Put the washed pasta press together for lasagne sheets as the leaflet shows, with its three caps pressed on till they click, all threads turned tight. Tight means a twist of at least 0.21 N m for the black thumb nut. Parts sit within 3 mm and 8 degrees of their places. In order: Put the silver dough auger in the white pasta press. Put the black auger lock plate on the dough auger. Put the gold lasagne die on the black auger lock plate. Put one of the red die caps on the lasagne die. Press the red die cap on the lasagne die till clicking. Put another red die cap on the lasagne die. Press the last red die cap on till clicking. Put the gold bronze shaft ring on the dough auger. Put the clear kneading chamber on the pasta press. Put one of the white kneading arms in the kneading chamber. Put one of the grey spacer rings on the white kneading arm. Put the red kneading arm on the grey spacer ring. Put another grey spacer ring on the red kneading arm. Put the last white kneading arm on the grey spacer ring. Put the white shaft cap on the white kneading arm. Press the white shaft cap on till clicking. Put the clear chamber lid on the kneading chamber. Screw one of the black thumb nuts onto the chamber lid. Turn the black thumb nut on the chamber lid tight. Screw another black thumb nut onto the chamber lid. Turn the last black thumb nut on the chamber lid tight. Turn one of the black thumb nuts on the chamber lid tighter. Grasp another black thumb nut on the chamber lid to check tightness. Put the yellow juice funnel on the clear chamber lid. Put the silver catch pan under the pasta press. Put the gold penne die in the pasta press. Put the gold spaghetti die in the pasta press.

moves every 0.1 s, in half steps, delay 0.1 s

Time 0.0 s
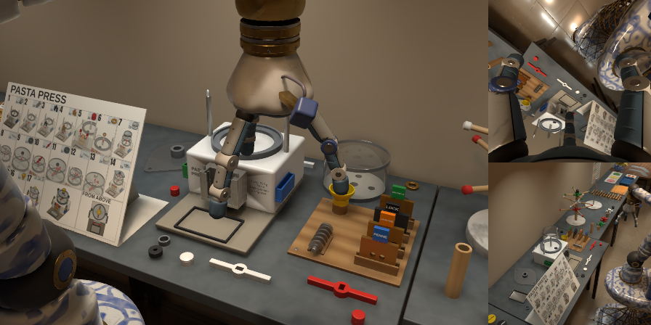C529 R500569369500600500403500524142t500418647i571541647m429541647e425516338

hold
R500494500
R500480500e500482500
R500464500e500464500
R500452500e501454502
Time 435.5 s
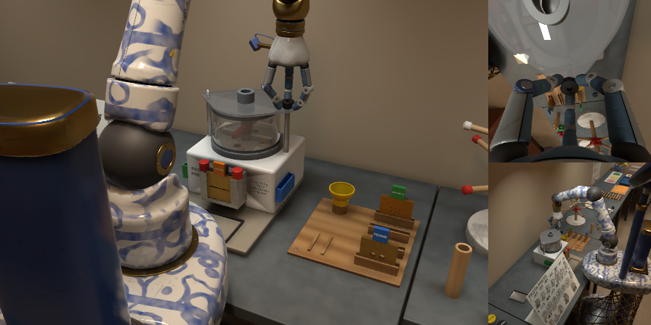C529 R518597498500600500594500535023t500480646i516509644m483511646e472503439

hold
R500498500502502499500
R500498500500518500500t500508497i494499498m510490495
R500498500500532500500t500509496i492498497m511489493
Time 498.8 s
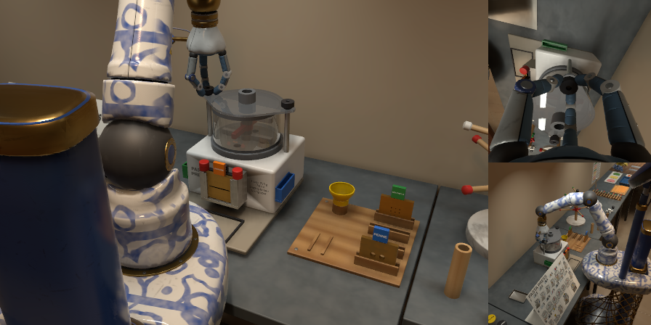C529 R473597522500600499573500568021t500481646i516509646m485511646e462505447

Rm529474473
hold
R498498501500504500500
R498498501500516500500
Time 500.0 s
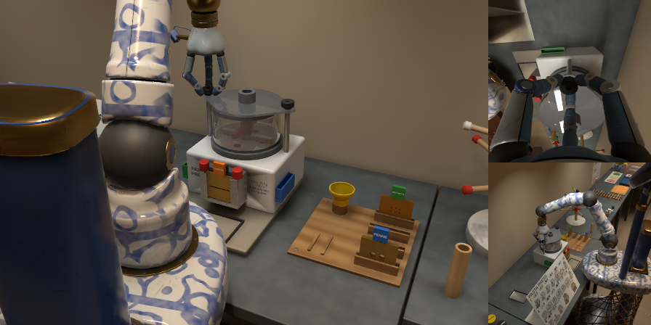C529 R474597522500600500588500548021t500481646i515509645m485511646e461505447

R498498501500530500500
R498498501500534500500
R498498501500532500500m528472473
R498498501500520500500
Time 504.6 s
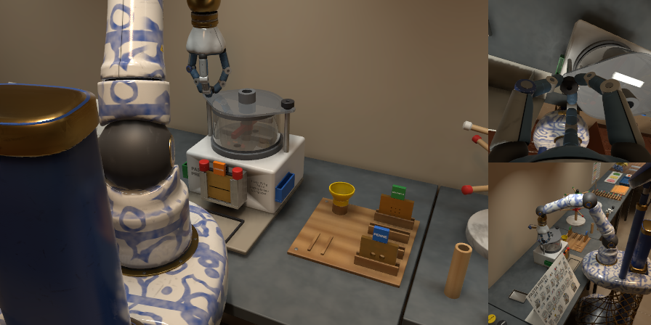C529 R474597522500600500578500437021t500481646i516508646m487513646e455505448

R501498504500528500500t502529483
R501498504500526500500t502529483m522461471
R500498503500520500500t502529483i462493475
R500498503t502529483i462494475
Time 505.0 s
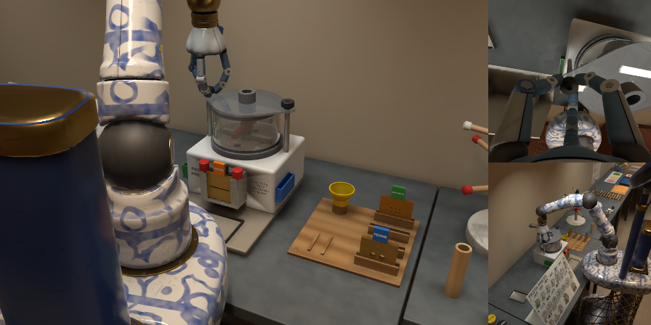C529 R474597522500600500566500425021t500481646i515507645m487515646e455505448

Rt502530482i464495476
Rt502529482
Rt501523487i473493482m525468475
Rt500508497i490498496m509488495
Rt500499500i501500500m500500501
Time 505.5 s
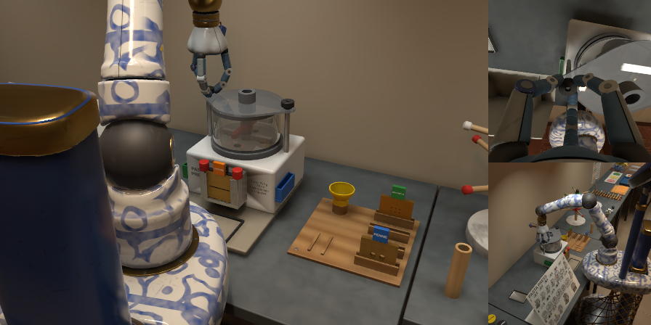C529 R474597522500600499565500424021t500481646i514506645m486515646e455505449

Rt500499500i500501500m499500500
Rt500498499i500501499m498499499
Rt500498500i500501499m497499500
Rt500495500i503504499m494499500
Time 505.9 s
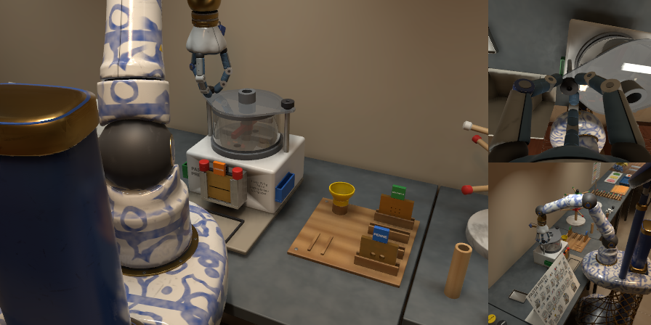C529 R474597522500600500564500423027t500478646i518508646m485518646e455505449

Ri505505500m493499500
R500500500500492500500i505506501m493498500
R500500500500456500500i503503501m496497500
R500500500500416500500i501501501
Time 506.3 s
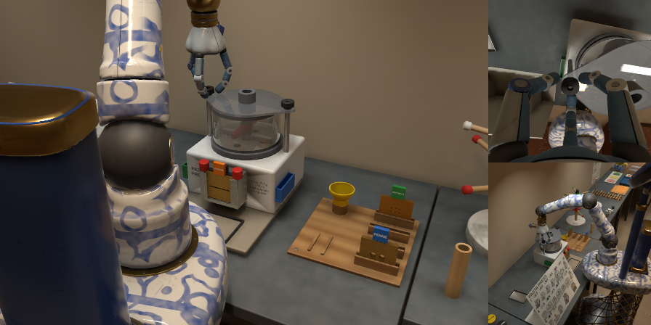C529 R473597522500600500574500432037t500474646i523514646m477515647e455505448

R500500500501396502500m500498500
R500500500501400502500t500501500i499499500m502498500
R500500500500434500500t500504500i496497500m504497500
Rm504498500
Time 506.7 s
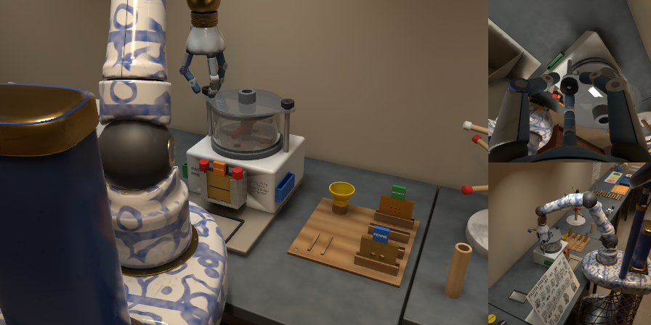C529 R473597522500600500599500487035t500474646i522513646m478513647e457505448

R500500500500496500500t500504500i496498500m504498500
Rt500504501i496498500m505497500
Ri496498500m500500499
R500500500500502500500t500499500i496498500m499500499
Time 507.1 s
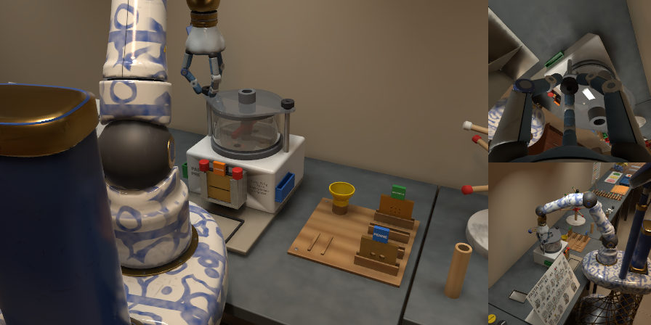C529 R473597522500600500600500492026t500479647i517510647m481511647e458505448

R500500500500510500500t500506498i494496498m508496497
R500500500500516500500t500516492i483489489m522488489
R500500500500520500500t500523488i475486483m528484483
R500500500500522500500t500521489
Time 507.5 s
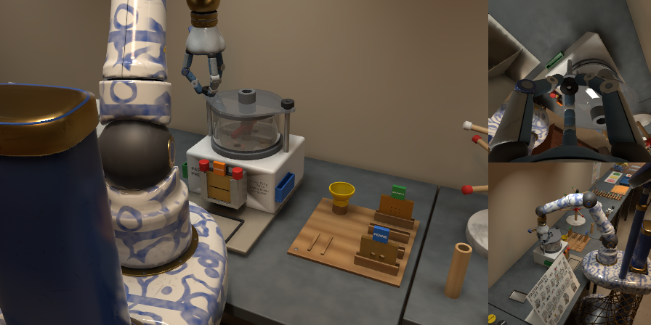C529 R473597522500600500599500485022t500481646i516508646m482511646e458505448

R500498500500522500500t500520490i475488484
R500498500500520500500i475489484m525483484
R500498500500518500500t500521489i472489482m525481482
R501498502500516500500t500523487i469488479m527478479
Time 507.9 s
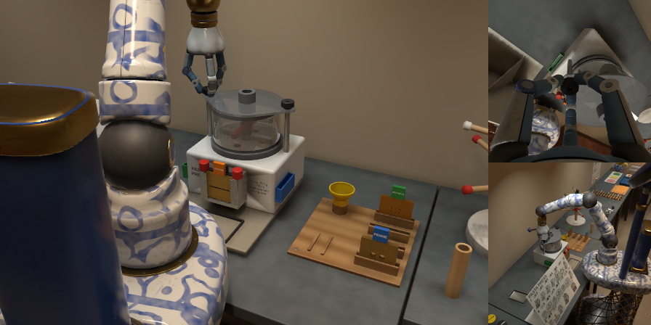C529 R473597522500600500595500470021t500482646i517506646m484513646e457505448

Rt500526485i465488475m529476476
Rt500527484i464488473m530475474
Rm530474474
Rt500526484i463489474
R500498500500504500500
R500498500500518500500i463490474m530473474
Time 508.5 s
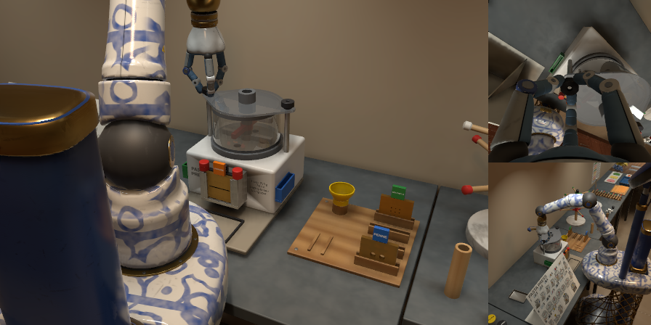C529 R473597522500600499594500465021t500483646i517505645m485513646e457505448

R500498500502528499500
R500498500502522499500i462491473m529471474
hold
Ri461493474m527469474
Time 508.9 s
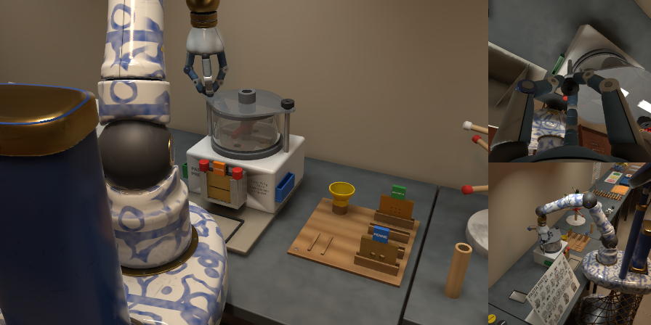C529 R473597522501600500588500453021t500483645i517504645m486515646e456505448

hold
Ri461494474m526468474
hold
R503496500t501525485i460496474m526467474
hold
Rt501526484i460497473m525466473
hold
Rt501526485i460498474
Rt501526485m525465473
Rt501514494i477495488m518483488
Rt500500499i500499500m501500500
Rt500499500i501501500m499500500
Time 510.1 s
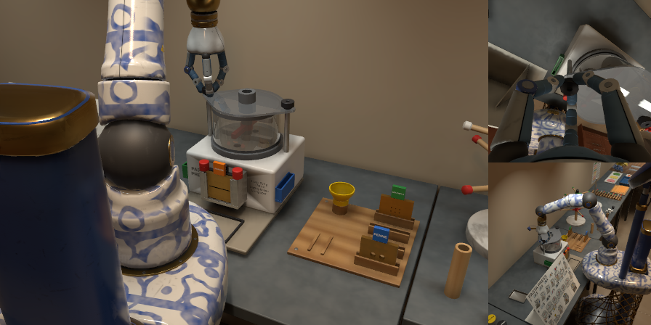C529 R473597522500600500588500453022t500482646i517504645m485514646e456505448

Rt500499500m498500500
Rt500499499i500502499
Rt500499499i501502499m498500499
Rt500491500i508508501m491502500
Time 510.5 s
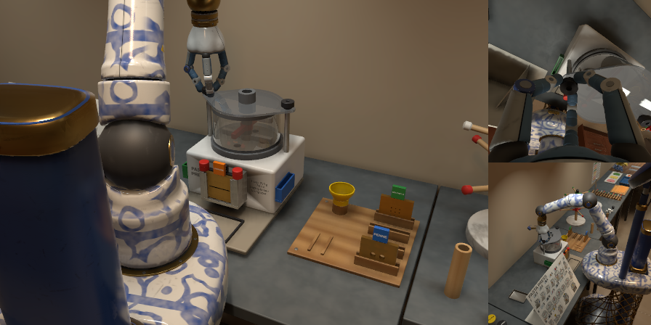C529 R474597522500600500588500452027t500479646i519505645m483516646e456505448

Rt500490500i508509501m490501500
R499494498t500493501i506507501m494500501
R499484498i502503500m498499500
R503472498
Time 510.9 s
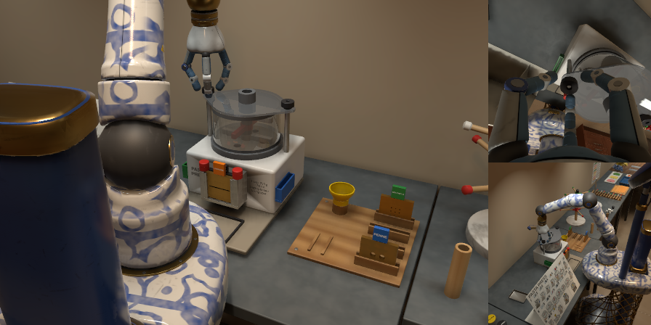C529 R474596522500600500588500452044t500470646i526514646m474516647e456505448

R509462495500496500500i500501500m500499500
R525460486498490501500
R549466475500482500500
R570476464500476500500
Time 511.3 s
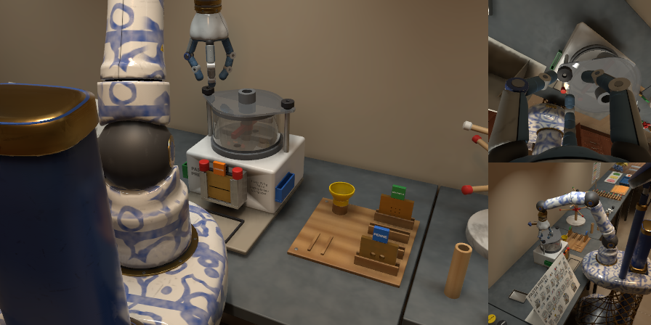C529 R479588519500600500591500458044t500470647i526515646m474515647e458503444

R584484455500472500500
R589490452500470500500
R589494452500470500500
R589498452500470500500
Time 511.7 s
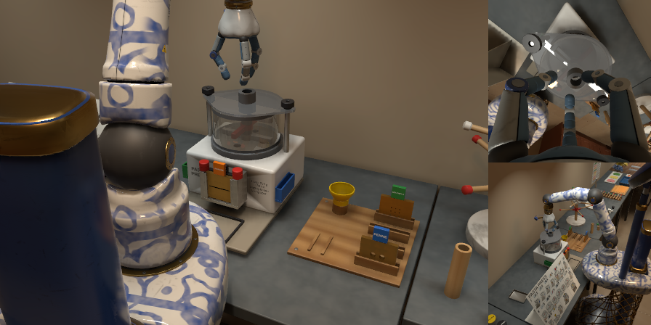C529 R497585510500600501598500478044t500470647i526515646m474515647e463501438

R592502452500470500500
R584506455499472498500
R572512462499476498500
R549516472500484500500
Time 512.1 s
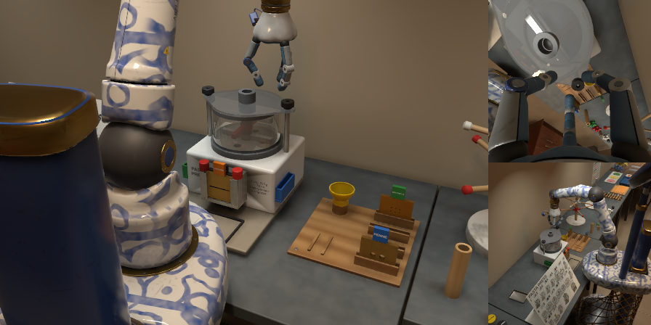C529 R515586500500600500600500498044t500470647i526515646m474515647e468501437

R529516485500490500500
R512512493
R503506498499498498500
hold
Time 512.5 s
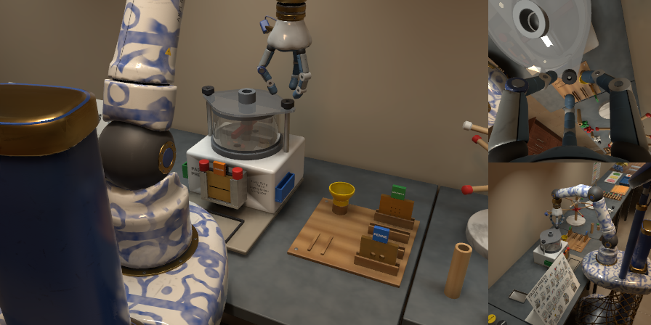C529 R518589498500600500600500503044t500470647i526515646m474515647e470501437

hold
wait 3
R498502501
hold
hold
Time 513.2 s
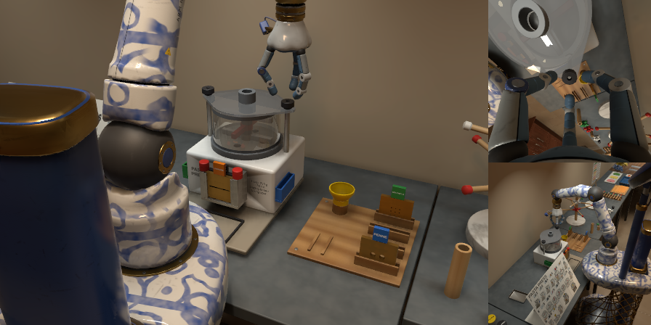C529 R518589498500600500600500503044t500470647i526515646m474515647e470502438

hold
R500504500500492500500
R500512500500484500500
R500520500500478500500
R502526499500476500500t500503500i498499500m502498500
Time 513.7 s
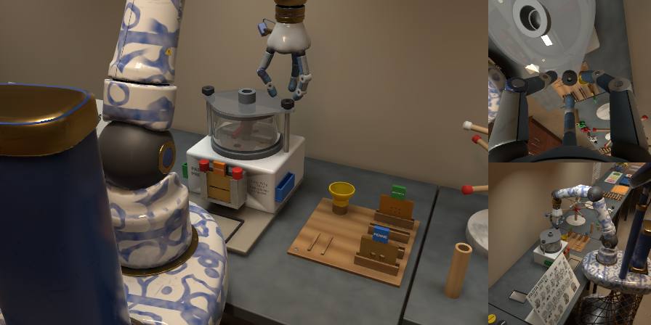C529 R518591498500600500599500511044t500470647i526515646m474515647e470502438

R502528499500482500500t500505500i496498500m504497500
R500526500t500505500
R498514501t500505500i496498500m504498500
R500506500t500505500i496498500m504498500
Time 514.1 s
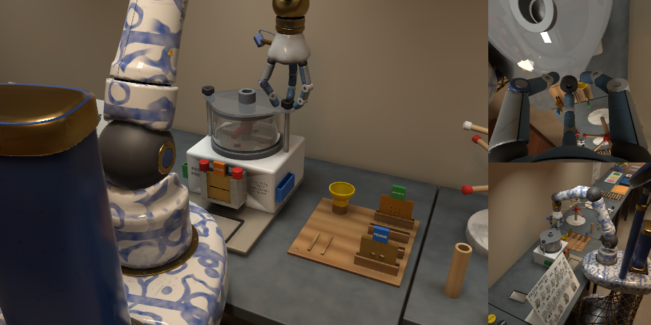C529 R519596498500600500598500521037t500474647i523513646m477513647e471503439

Rt500505500m504498500
Rt500505500i496498500m504498500
Rt500505500m501500500
Rt500500499i496498501
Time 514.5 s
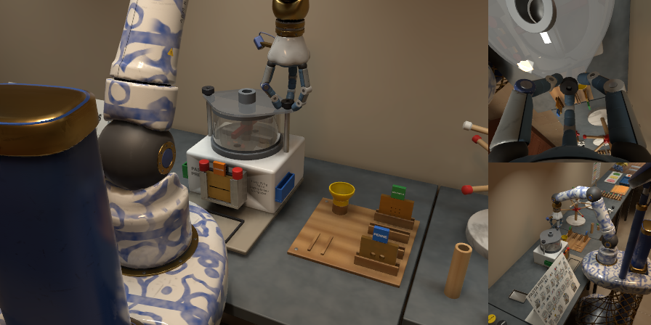C529 R519597498500600500598500521028t500479647i519511646m481511647e471503439

Rt500499499i499499500m500500499
R500500500500502500500t500512495i487492494m515491493
R500500500500512500500t500524489i476486484m528483483
R500500500500522500500t500530482i467481473m535479473
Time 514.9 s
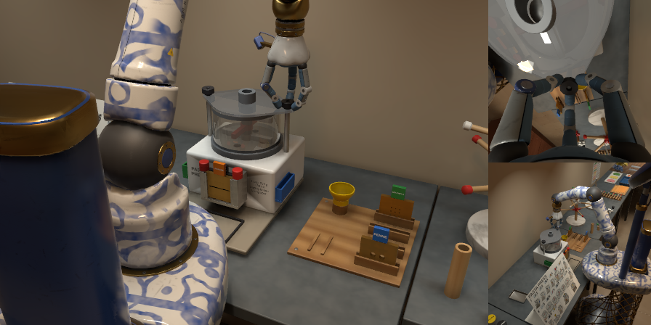C529 R518597498500600500598500519023t500481646i516509646m482511646e471503439

R500500500500528500500
R501498502500530500500i468482474m532477474
R501498502500528500500t500528483m530476475
R500498503500528500500i466484474m529475475
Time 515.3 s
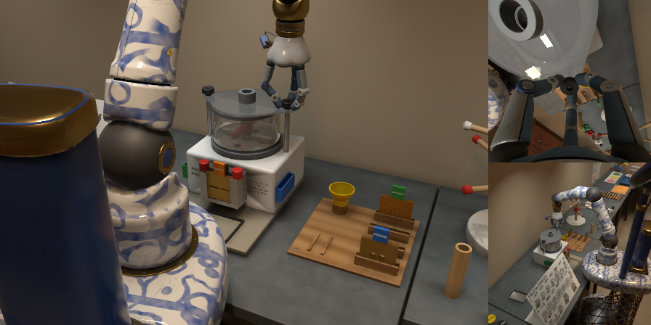C529 R519597498500600500600500500022t500482646i517507646m486513646e471503440

R500498503500526500500
R500498503500522500500m527474475
hold
R501498504502506499500i465486474m526472476
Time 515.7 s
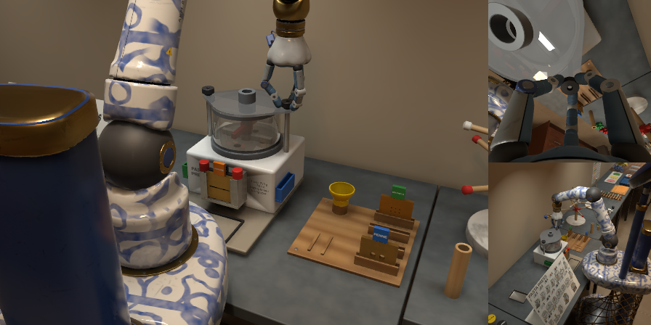C529 R518597498500600500599500484022t500482646i518507646m487514645e470503440

hold
Ri464487474m525471476
R500498503500504500500
R500498503500512500500m526471475
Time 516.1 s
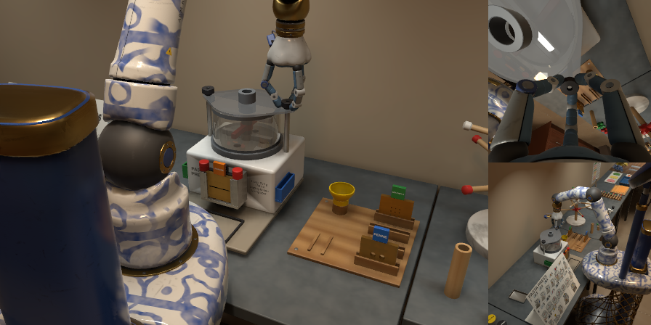C529 R519597498500600500598500482021t500482646i517508646m486513646e470503440

R500498503500520500500
R500498503500524500500m526470475e504500499
R500498503500524500500
hold
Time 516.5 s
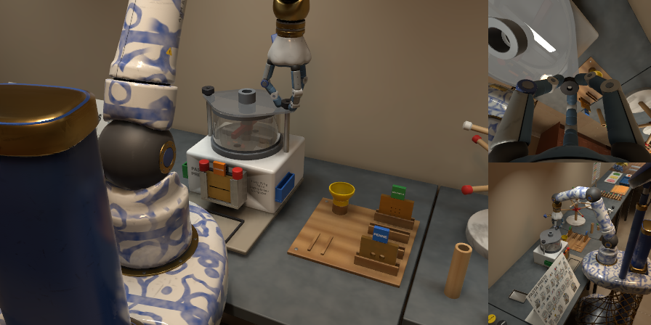C529 R519597498500600500595500468021t500482646i517508646m486513646e471503440

Rt501528483i465487474m525469475
hold
hold
R500498503500518500500
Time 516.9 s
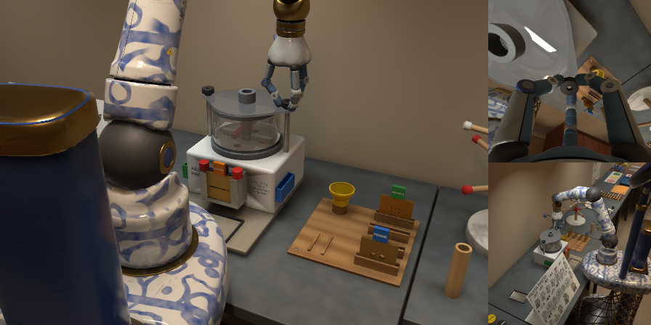C529 R519597498500600500594500467021t500482646i516508646m485513646e471503440

R500498503500532500500
R500498503500536500500t501528483m525468474
R501498502500530500500
R500498503502520499500
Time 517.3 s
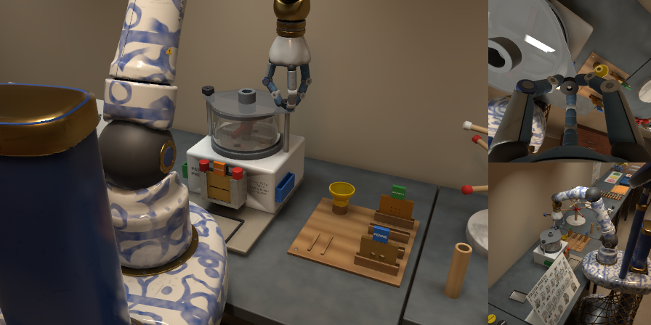C529 R519597498499600500585500447021t500482646i516508645m484512646e470503441

hold
R500498503500504500500t501529483i466488475
hold
hold
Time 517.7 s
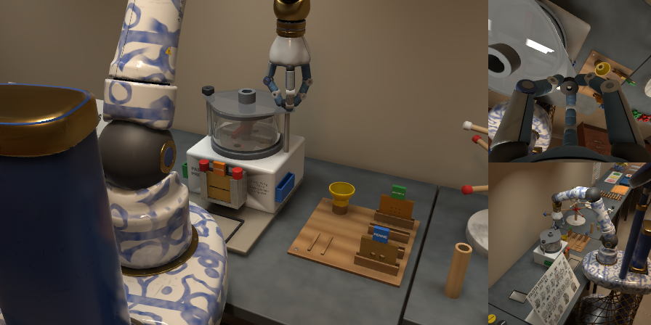C529 R519597498500600500583500445021t500482646i516508645m484512646e470503441

R500498503502516499500
R498498501502532499500t501529483m525468474
R498498501500536500500
R500498503500532500500
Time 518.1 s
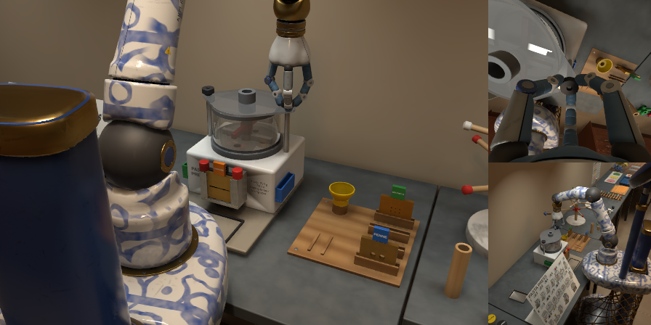C529 R519597498500600500575500434021t500482646i516509645m484512646e469503441

R500498503499522498500
Rt501529483i467488476m525467473
R498498501500504500500
hold
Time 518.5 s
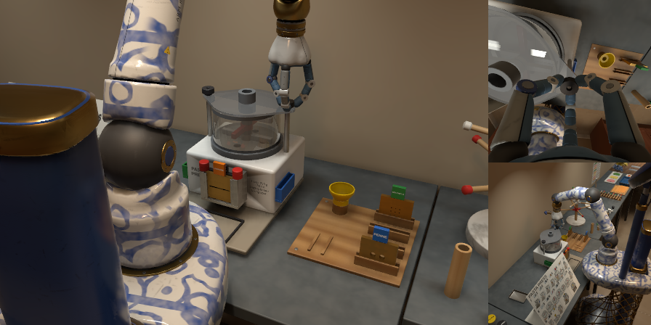C529 R519597498500600500567500426021t500482646i515510645m484511646e469503442

hold
R500498503500514500500t501529482m525467473
R500498503500526500500t501529482
R500498503500528500500t501529483i468487477
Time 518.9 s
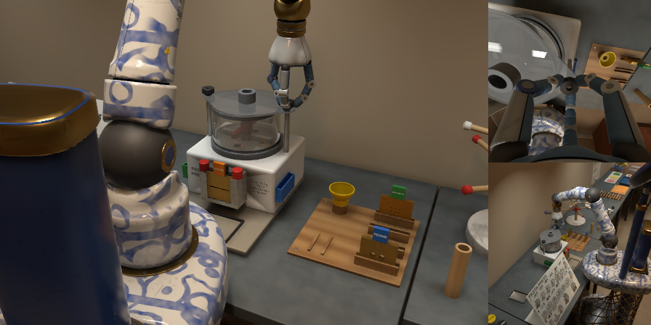C529 R519597498500600500562500421021t500482646i515509645m484512646e469503442

R500498503502526499500t501529483i467488477m524465473
R500498503500518497500t501529483
Rt501529483i466490477
R500500503500506500500t501529482m522463473
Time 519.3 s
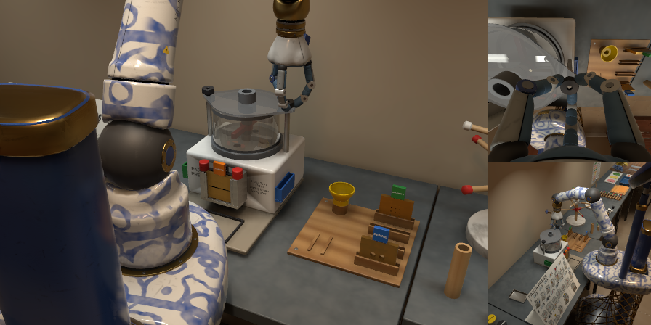C529 R519597498500600500553500415022t500481646i517508645m486513646e468503442

Rt501529482
Rt502529482i465491477m521463473
R501498504500506500500t502529482
R501498504500518500500t502529482
R501498504500528500500t502529482
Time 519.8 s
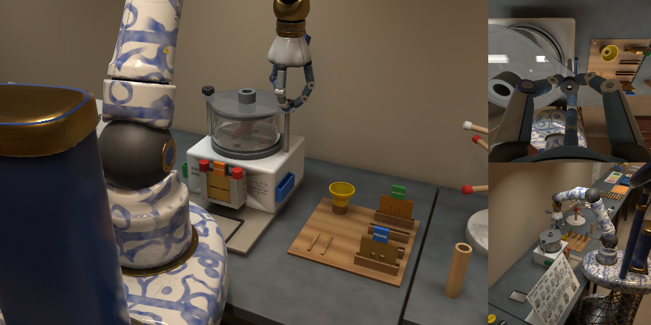C529 R519597498500600500552500415022t500481646i517508645m486513646e468503442

R501498502499524498500t502529482i465492476m521462473
Rt502529482i464492476
R501498502t502529482i464493476m519460473
Rt502529482
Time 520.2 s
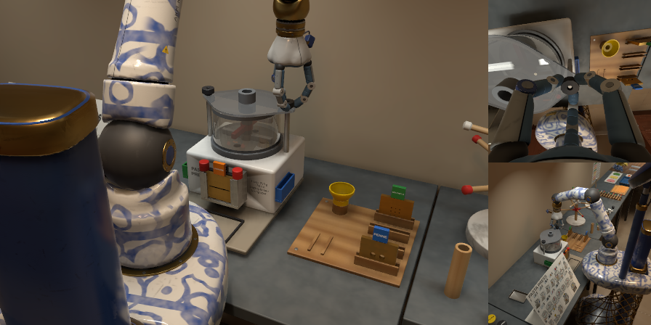C529 R519597498500600500543500410022t500481646i517507645m488515646e468503442

R501498502500502500500t502529483i463493476
R501498502500490500500t502529483
R501498502500476500500t502529482i463494475
R501498502502468499500t502529482
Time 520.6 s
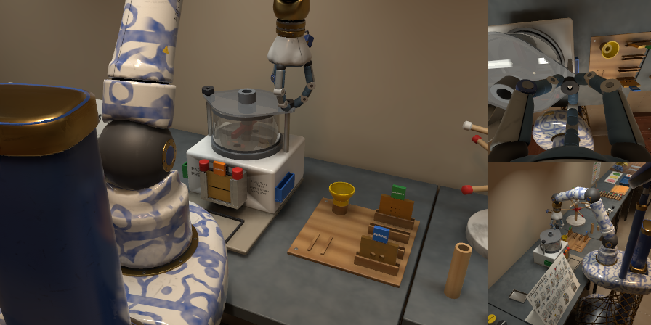C529 R519597498500600500551500414022t500481646i517508645m487514646e468503442

R501498502502464499500t502529482
R500498503500466500500t502529483i465491476
R500498503500470500500t502529482i468488477m523464473
R498498501500482500500t502529482i470486478
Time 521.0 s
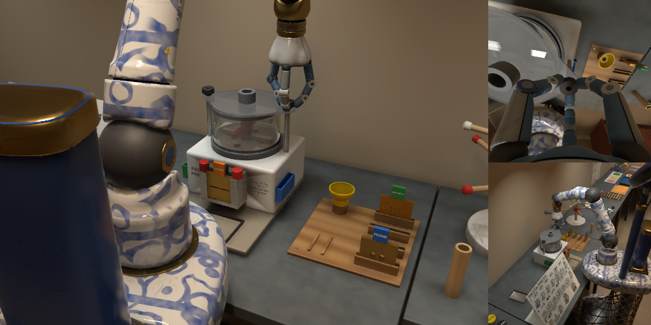C529 R519597498500600500571500430021t500481646i510513644m482510646e469503441

Rt502529482i472485479m526467473
Rt502530482i474485479
Rt502530482i474484480
R496498501500504500500t502530482m527469473
R496498501500516500500t501530482i475484480
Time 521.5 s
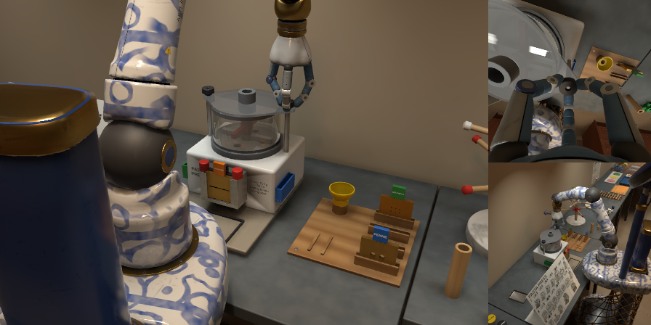C529 R519597498500600500573500432021t500481646i510513644m481509646e469503441

R496498501500528500500t501530482i475483480
R496500501500534500500t501530482
R497500502500536500500t501530482
R497500502499536498500t501530482
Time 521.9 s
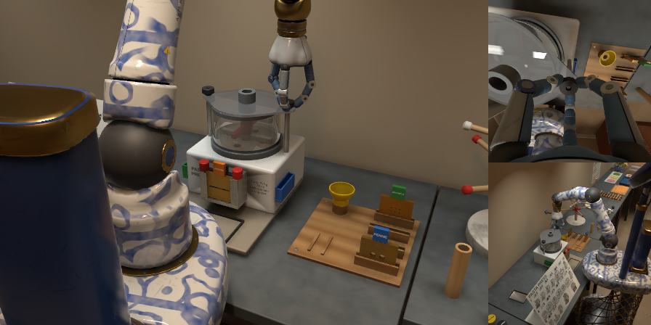C529 R519597498500600500558500419021t500481646i513511645m484512646e469503442

R498500504499534498500t501530482m523466474
R500500503500528500500t501530481
R501500504500524500500t501530481m520464474
Rt501531481
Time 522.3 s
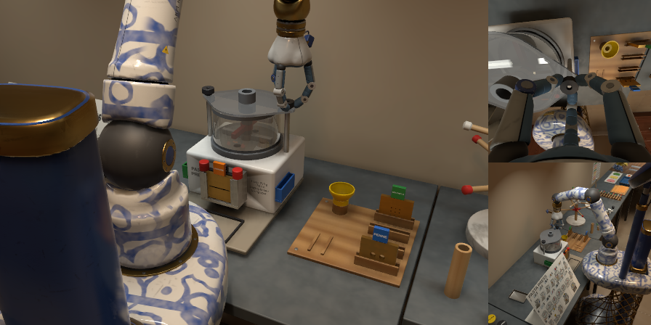C529 R519597498500600500543500410022t500480646i516508645m486513646e468503442

R501500504500510500500t501531481i469488479m520463474
Rt501531481
Rt501531481
R500500503502506499500t502531481
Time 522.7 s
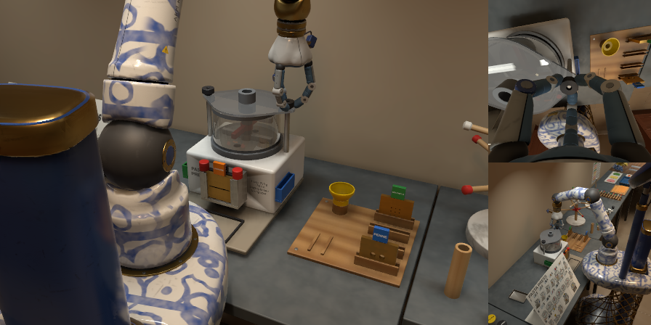C529 R519597498500600500540500408022t500480646i516508645m486514646e468503443

R500500503500516500500t502531481
R497500502500526500500t502531481i471489480
R495500504499522498500t502531481i472490481m521462473
Rt502530481i472491481
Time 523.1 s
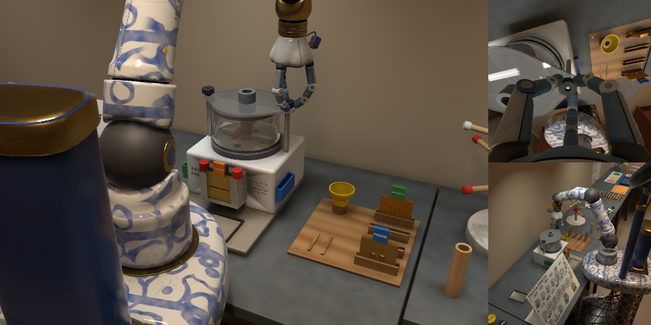C529 R520597498500600500530500405020t500481646i514506644m486515646e468503443

Rt502530481i471492481
Rt502530482m520460473
Rt501523487i477494487m523469477
Rt500508496i492498496m508488495
Rt500499500i501500500m499500500
Rt500499500m498500500
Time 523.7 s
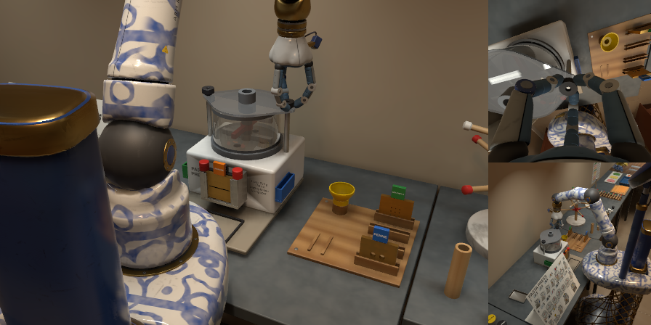C529 R519597498500600500528500404023t500480646i516507645m487517646e467503443

Rt500498500i500501500m497499500
Rt500498500i500501499m497499500
Rt500494500i504503500m494500500
Rt500493500i508507500m490501500
